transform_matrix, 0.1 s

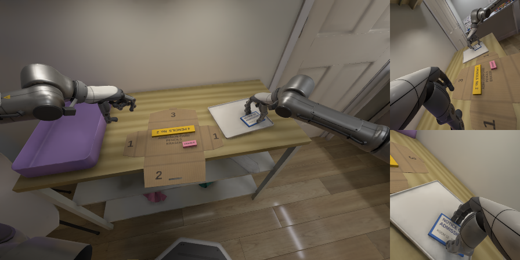R 694 -192 25, 1 1 -100, 82 57 2, 47, tips 13 19 134, 26 81 135, 7 83 135, -11 44 63. L 529 321 125, 12 -11 -99, -74 65 -17, 31, tips 14 -18 123, 17 -83 124, 7 -47 80, -11 -44 71. Base. Head 7 48. Camera 133 10 528, 66 8 -75, 12 -99 0
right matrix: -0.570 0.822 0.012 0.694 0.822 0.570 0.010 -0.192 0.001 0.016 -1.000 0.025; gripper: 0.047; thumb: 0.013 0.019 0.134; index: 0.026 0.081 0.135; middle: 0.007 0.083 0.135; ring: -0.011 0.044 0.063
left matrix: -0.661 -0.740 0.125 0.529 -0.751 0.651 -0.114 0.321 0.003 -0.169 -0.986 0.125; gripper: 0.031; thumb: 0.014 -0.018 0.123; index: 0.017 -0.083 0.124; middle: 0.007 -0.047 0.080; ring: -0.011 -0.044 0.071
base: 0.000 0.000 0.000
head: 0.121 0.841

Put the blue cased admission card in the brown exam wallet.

right matrix: -0.570 0.821 0.014 0.694 0.821 0.570 0.011 -0.190 0.001 0.018 -1.000 0.041; gripper: 0.032; thumb: 0.013 0.025 0.133; index: 0.025 0.079 0.135; middle: 0.007 0.079 0.134; ring: -0.011 0.045 0.061
left matrix: -0.661 -0.740 0.124 0.529 -0.750 0.651 -0.116 0.320 0.005 -0.170 -0.985 0.125; thumb: 0.014 -0.018 0.124; ring: -0.011 -0.044 0.072
head: 0.119 0.840
